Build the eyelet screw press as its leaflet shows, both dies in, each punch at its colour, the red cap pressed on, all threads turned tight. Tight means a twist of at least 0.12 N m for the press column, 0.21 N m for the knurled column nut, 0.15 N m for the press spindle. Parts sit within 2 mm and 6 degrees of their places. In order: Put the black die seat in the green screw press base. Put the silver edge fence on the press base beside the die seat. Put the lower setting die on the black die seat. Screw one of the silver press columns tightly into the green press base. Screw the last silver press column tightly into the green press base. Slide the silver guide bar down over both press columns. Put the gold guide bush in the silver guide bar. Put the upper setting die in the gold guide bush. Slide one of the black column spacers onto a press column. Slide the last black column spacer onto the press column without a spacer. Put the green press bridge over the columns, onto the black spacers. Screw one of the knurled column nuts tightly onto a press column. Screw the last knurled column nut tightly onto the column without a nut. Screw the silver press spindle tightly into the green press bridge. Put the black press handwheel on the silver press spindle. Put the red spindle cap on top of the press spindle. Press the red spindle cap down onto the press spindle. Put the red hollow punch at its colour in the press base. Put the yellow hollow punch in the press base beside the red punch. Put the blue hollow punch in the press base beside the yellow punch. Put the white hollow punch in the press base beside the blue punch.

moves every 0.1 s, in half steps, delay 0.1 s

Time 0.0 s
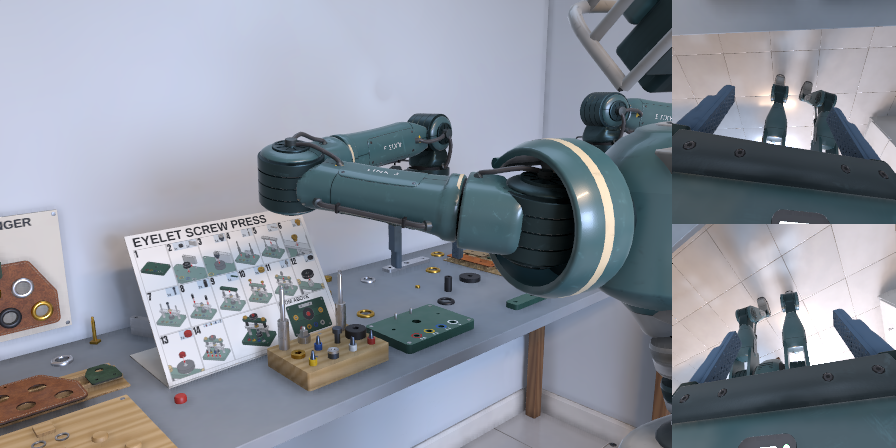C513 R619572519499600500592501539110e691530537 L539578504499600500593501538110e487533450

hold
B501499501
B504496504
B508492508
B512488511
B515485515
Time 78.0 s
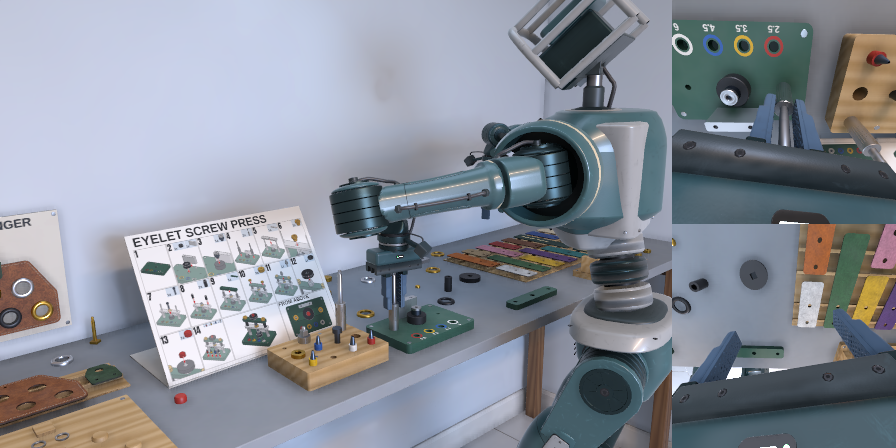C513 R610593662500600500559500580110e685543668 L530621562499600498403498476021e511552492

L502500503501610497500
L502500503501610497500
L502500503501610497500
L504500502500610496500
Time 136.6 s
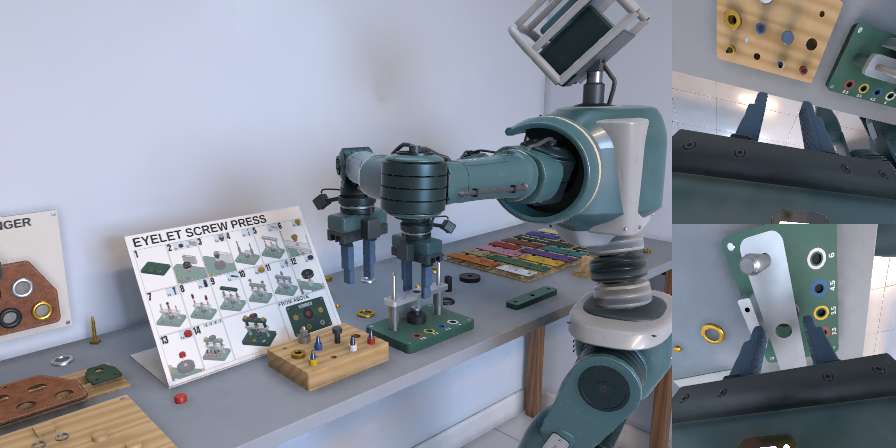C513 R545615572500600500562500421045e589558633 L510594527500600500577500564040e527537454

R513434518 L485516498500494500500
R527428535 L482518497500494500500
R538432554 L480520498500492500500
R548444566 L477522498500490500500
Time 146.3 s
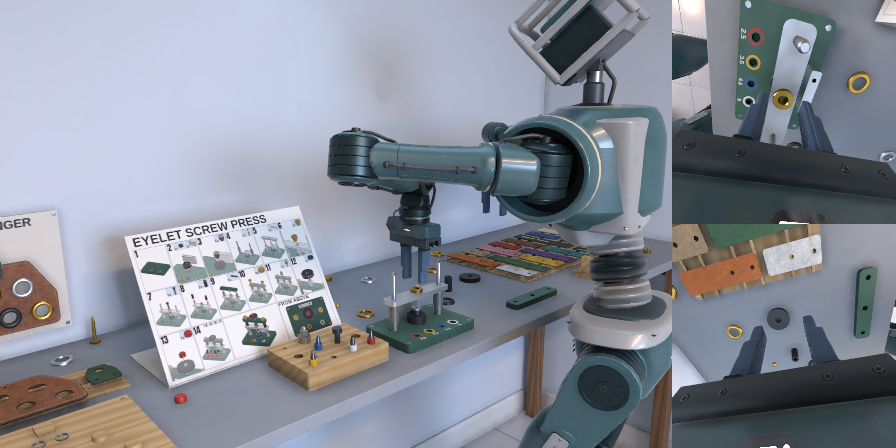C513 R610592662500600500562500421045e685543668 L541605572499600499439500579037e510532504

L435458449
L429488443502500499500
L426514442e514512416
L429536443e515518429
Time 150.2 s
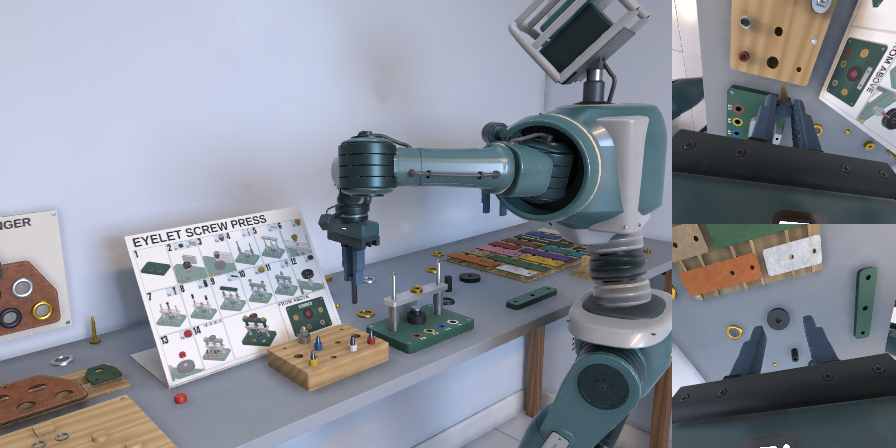C513 R610593662500600501562500421045e685543668 L512601558499600500438499579019e512532485

L580476561499500498500
L586484550
L584496540
L580506526
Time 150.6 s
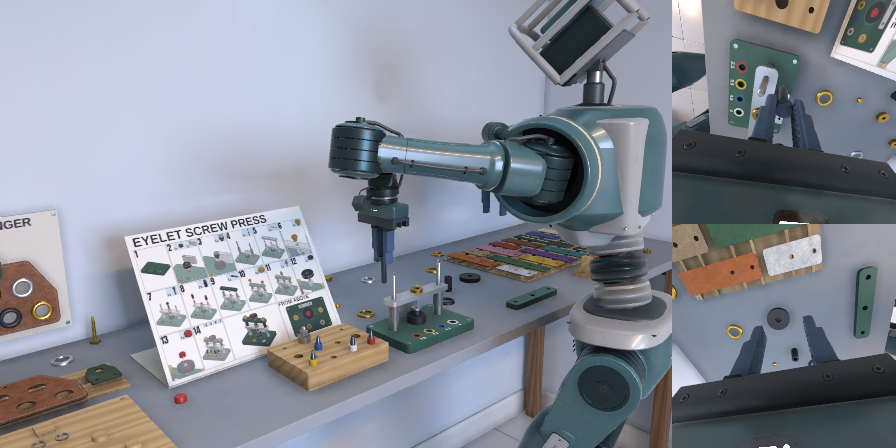C513 R610592662500600501562500421045e685543668 L532597571499600500438500578019e510529501

L568510514e500494542
L552510508
L528506504
L509502499
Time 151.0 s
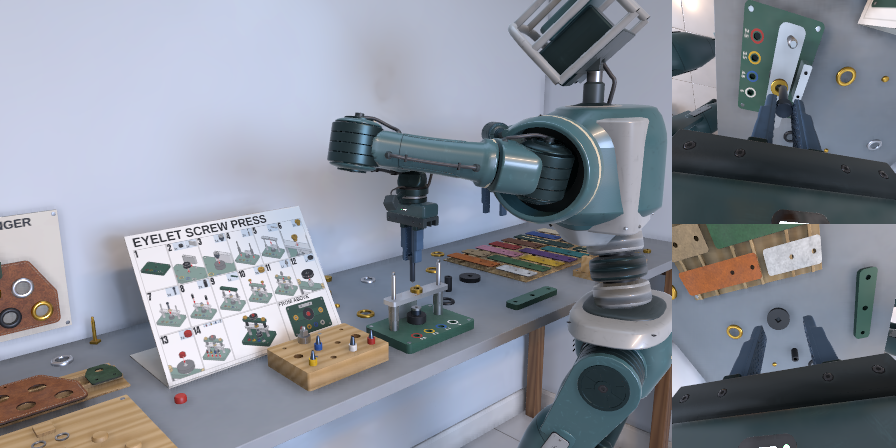C513 R610592662500600501562500421045e685543668 L544599574499600500438499579019e510528508

hold
hold
hold
L500504500
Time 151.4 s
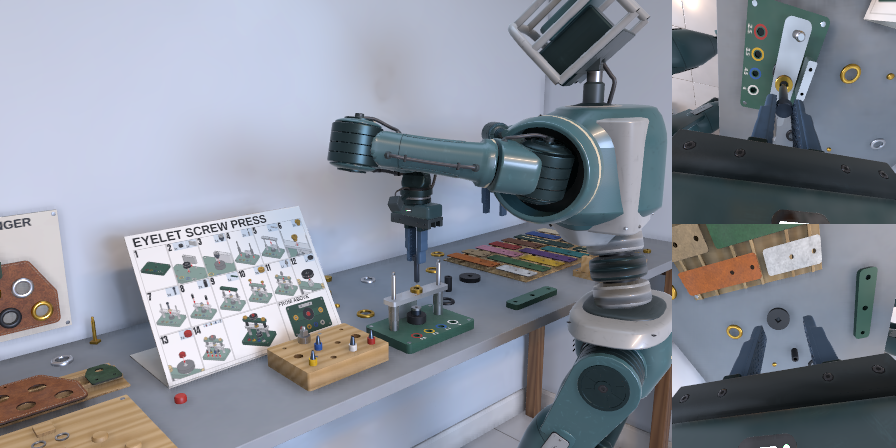C513 R610592662500600500562500421045e685543668 L544599574499600500438500579019e510528508

L500508500503500501500
L500510500504500502500
L500512500
L500512500
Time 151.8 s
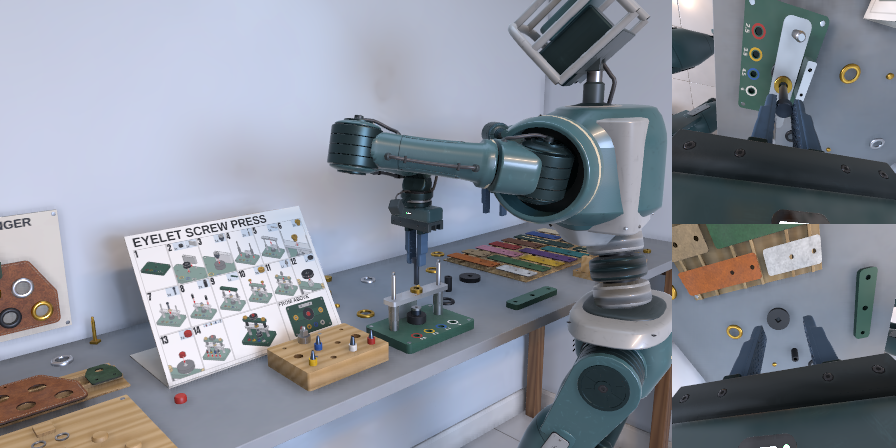C513 R610592662500600501562500421045e685543668 L544601574498600502438497579019e510529508

L500512500502500499500
L500510500
L500510500
L500510500
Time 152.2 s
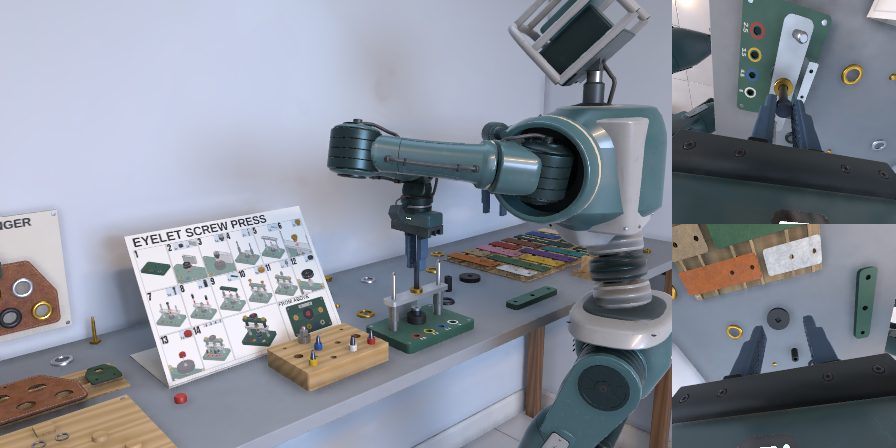C513 R610592662500600501562500421045e685543668 L544604574499600503438497578019e510531508

L500508500
hold
hold
Re500512500 L500502500
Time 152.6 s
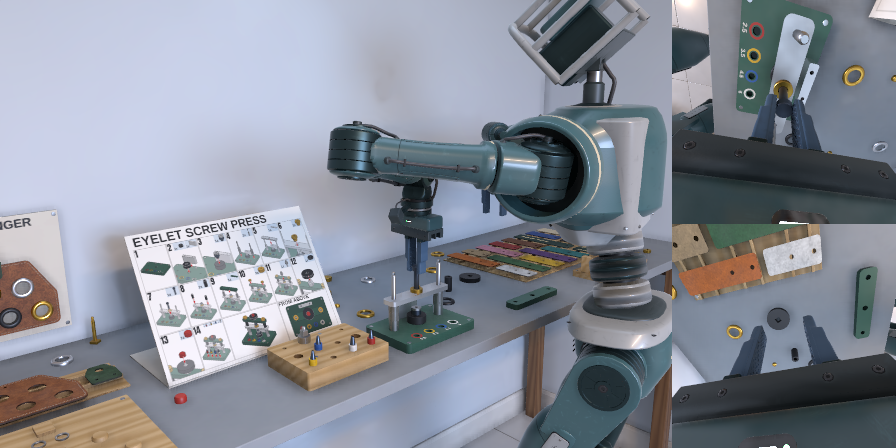C513 R610592662500600501562500421045e685543668 L544605574499600503438497578019e510532508

L500516500
L500528500
L500530500
L500530500
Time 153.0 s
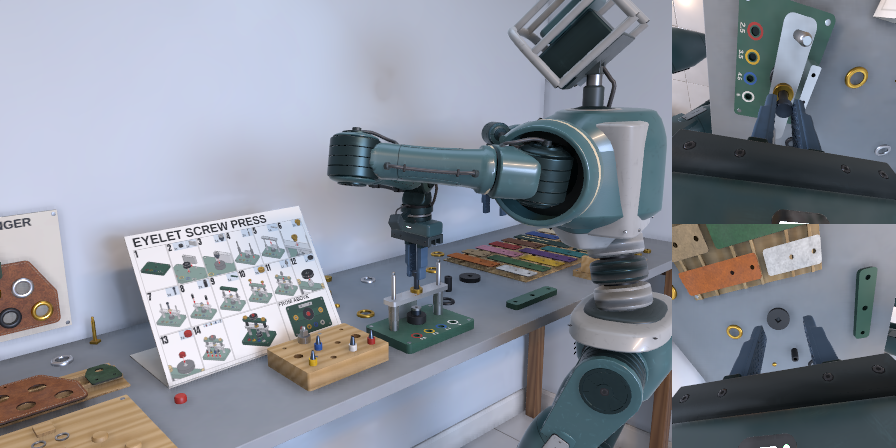C513 R610592662500600501562500421045e685545668 L544610574499600503438497578019e510535508

L500524500
L500518500
L500510500
hold
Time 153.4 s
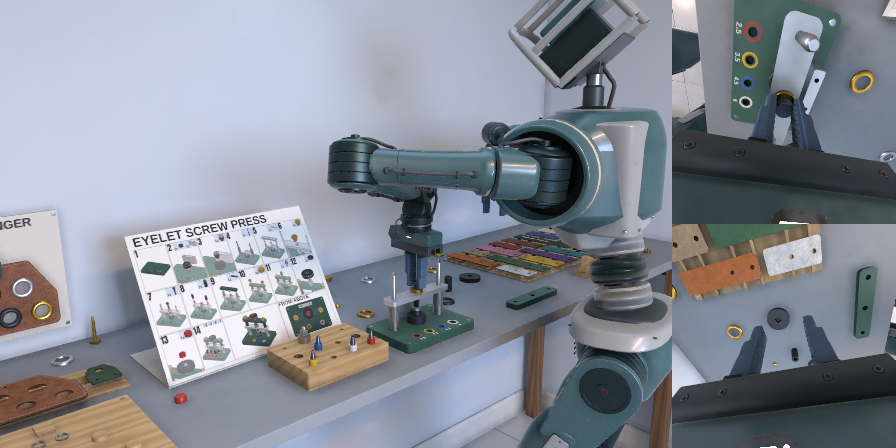C513 R610592662500600501562500421045e685545668 L544614574499600502438497578019e509537509

hold
L500502500500500500510
hold
hold
hold
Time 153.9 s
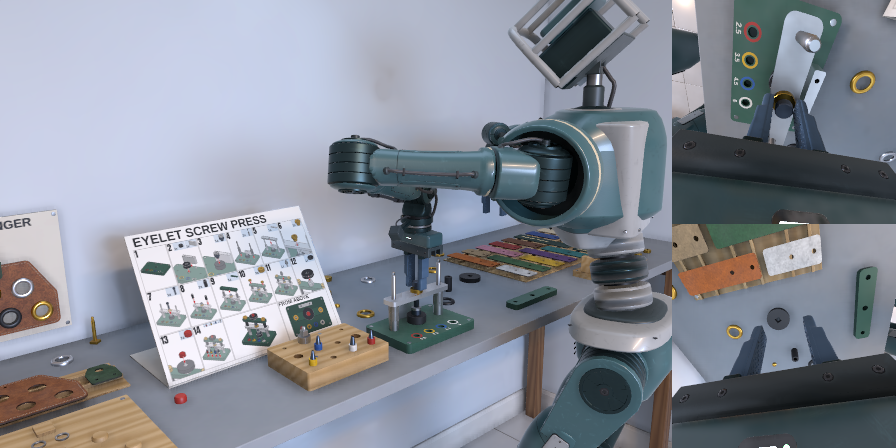C513 R610592662500600501562500421045e685545668 L544614574499600502438497578029e509537509

L500488500
L500468500
L490452506498504501500
L472448520496514505500
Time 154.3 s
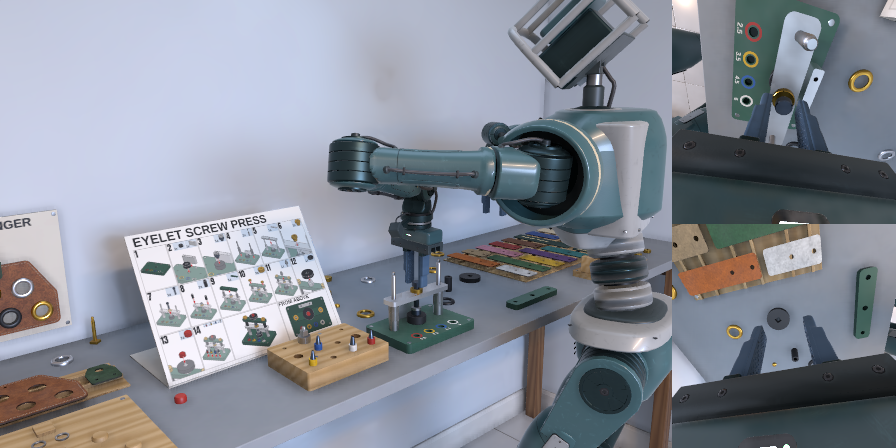C513 R610592662500600501562500421045e685545668 L543608574498600502439497579029e510534508

L455466533494522509500
L440498547493528511500
L433520551492530514500e506500548
L434526548492530514500e507500545
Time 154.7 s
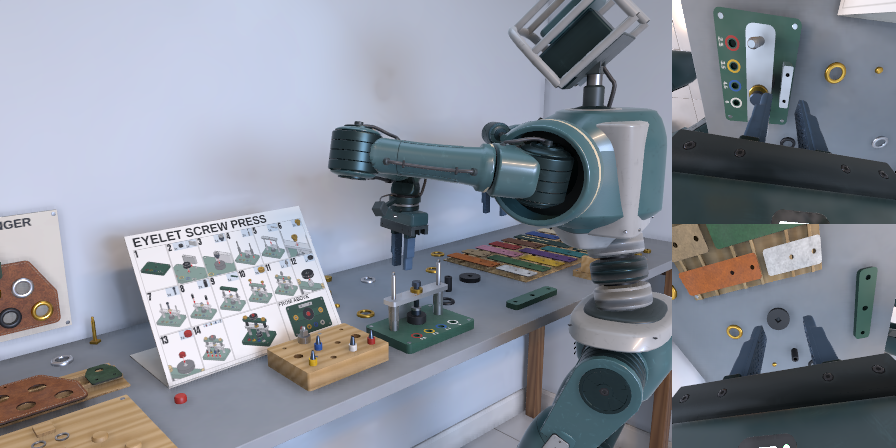C513 R611592662500600501562500421045e685545668 L533605582492600498453498588029e511532516

L435522547494530513500
L438522548497532514500
L440524547498532515500
L440522547498530515500
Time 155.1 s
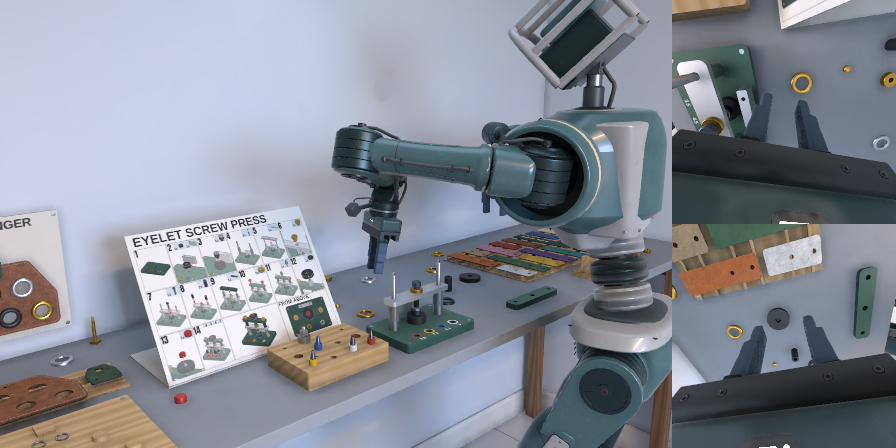C513 R610592662500600501562500421045e685545668 L517611593480598497478499598029e512534525

L441520546498530515500
L441522546498532515500
L440522547501532516500
L439522550501530516500
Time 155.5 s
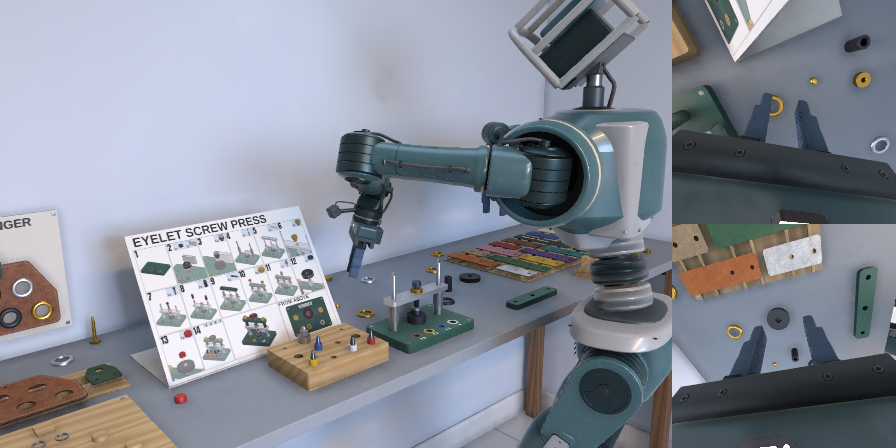C513 R610592662500600501562500421045e685545668 L506615602470595500499499600029e515538532

L438522552501530516500
L437522553502532515500
L438522552504530514500
L440520551506526513500
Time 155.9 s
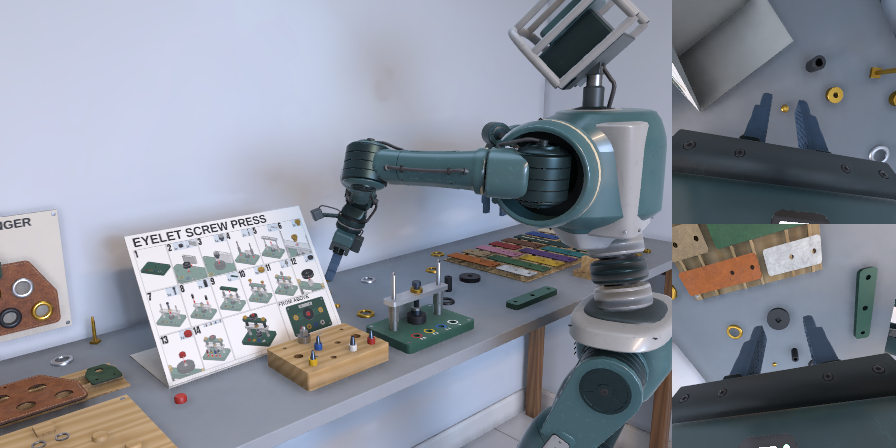C513 R610592662500600501562500421045e685545668 L492620613461591509522500598029e518543539

L448518544505522511500
L456516539504518510500
L470510528503512505500
L487504513502504503500
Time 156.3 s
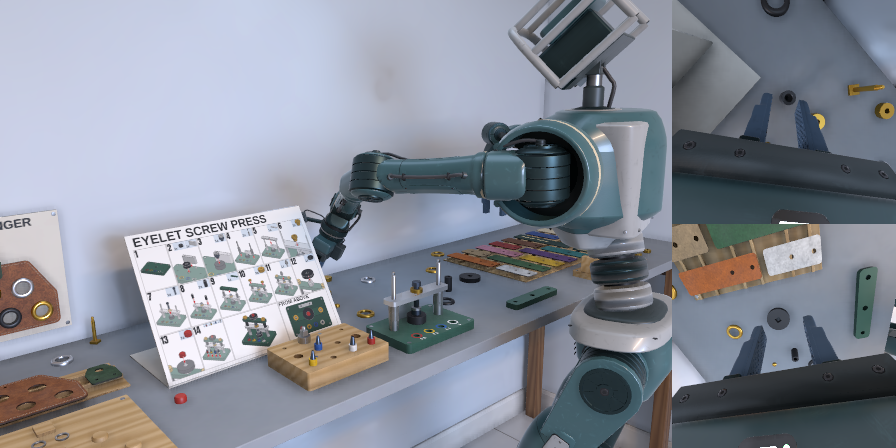C513 R610592662500600501562500421045e685545668 L481624622456588517537500593029e521549544

L497500502501500502500
hold
hold
L500514500500500500503
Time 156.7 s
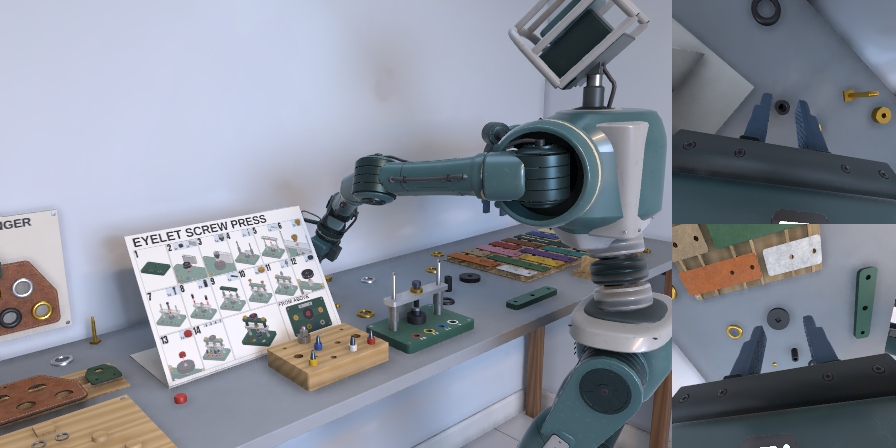C513 R610592662500600501562500421045e685545668 L480624623456588518537500593029e521549545

L501526502
L501532502498500501500
L501530502
L502526499
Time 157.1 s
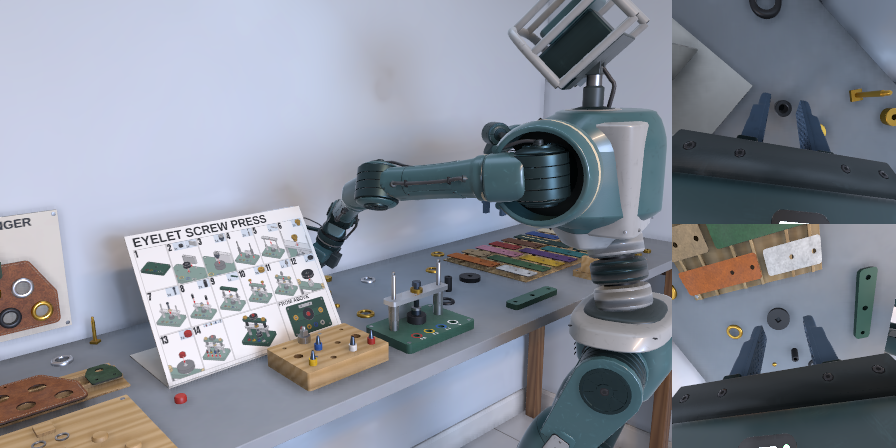C513 R610592662500600501562500421045e685545668 L480630623455588517537501593032e523553547

L500520500
L500512500
hold
L500500500
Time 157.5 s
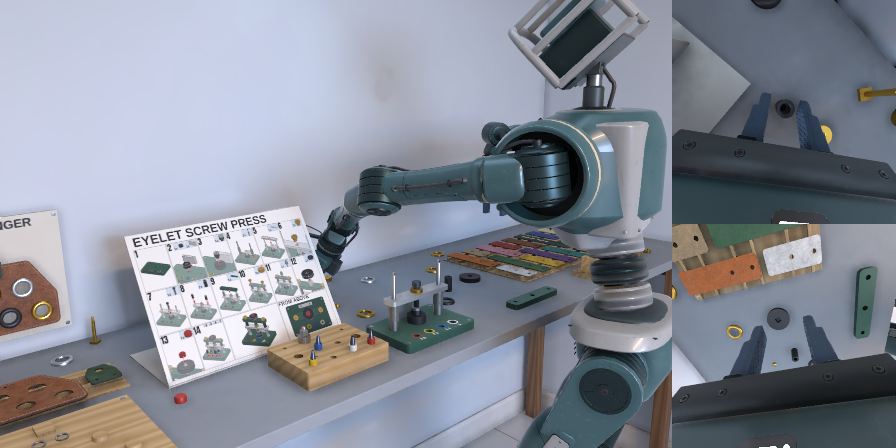C513 R610592662500600501562500421045e685545668 L480633623455588517537501593032e523555547

hold
L500500500501500502468
hold
L500500500
hold
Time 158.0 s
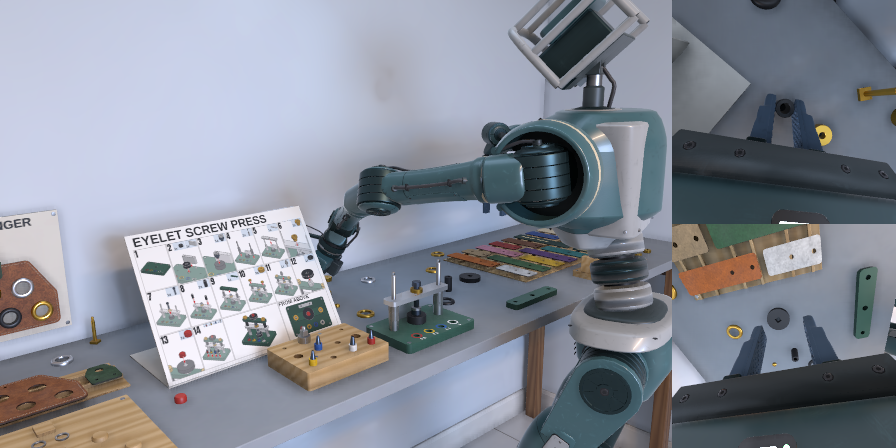C513 R610592662500600501562500421045e685545668 L481633623454587518537501593020e523555547

L500498500
L501482497499498498500
L504460495499494498500
L509440488500488500500
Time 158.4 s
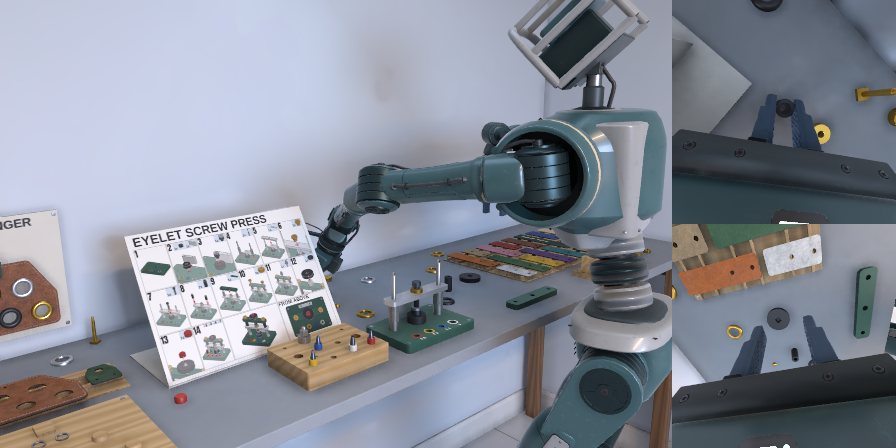C513 R610592662500600501562500421045e685545668 L481629623455588516536501593019e522552546

L515424479500484500500
L521414470499480498500
L528412461499476498500e485428469
L538420451500474500500
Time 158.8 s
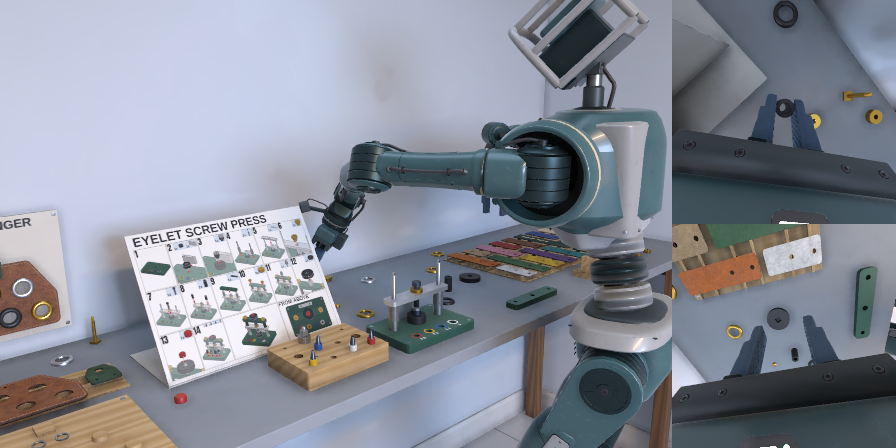C513 R610592662500600500562500421045e685545668 L485611617453588510522501598019e518539540

L546432441500474500500
L554454428499472498500
L561472420499470498500
L566482417499472498500
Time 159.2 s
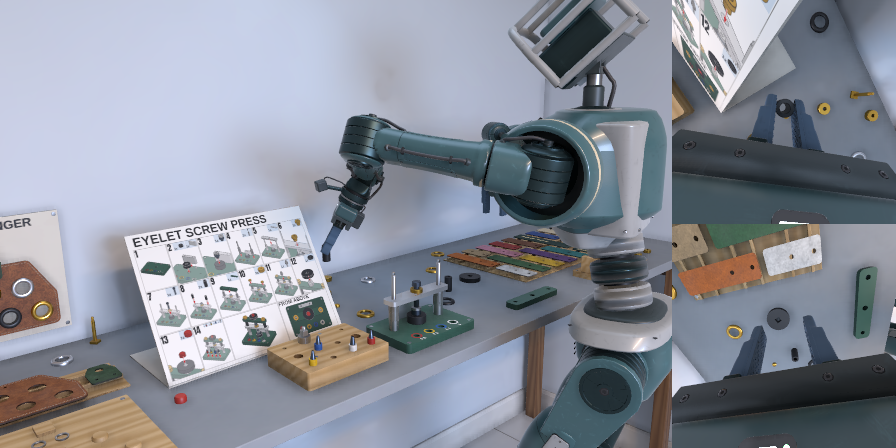C513 R610592662500600500562500421045e685545668 L499599600451587500499500600019e515528531

L568484416499472498500
L568484416499472498500
L569484417499472498500
L567484418499472498500
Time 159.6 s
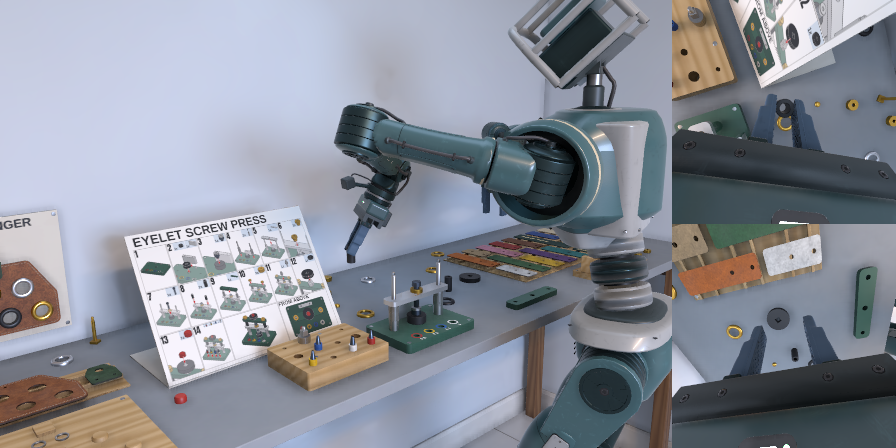C513 R610592662500600500562500421045e685545668 L511596584452588492481499598019e514523521

L565484419499474498500
L561486424499478498500e501484476
L554490431497482499500e502484480
L543494445497486499500
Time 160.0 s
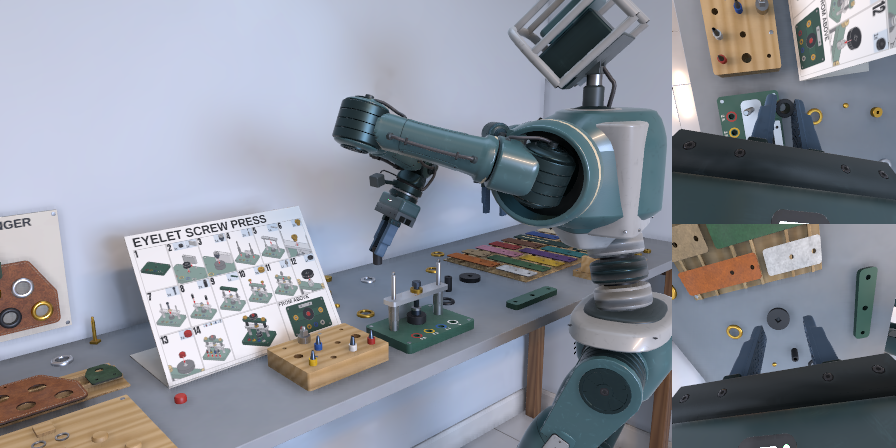C513 R611592662500600500562500421045e685545668 L524592568454588484466499594019e513520515

L535498457500488500500
L520500478
L507500493
hold
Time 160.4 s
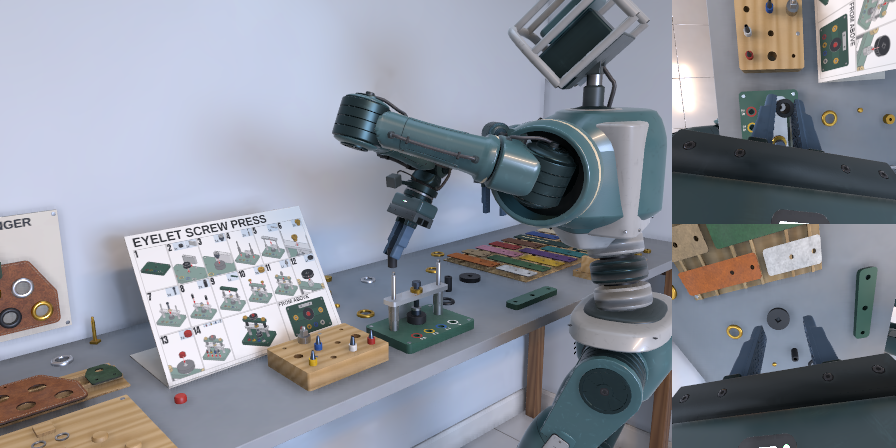C513 R610592662500600501562500421045e685545668 L529592562455587482461499592019e513519514

hold
L500502500
L500506500498500501500
L503508501
L503510501498500501500
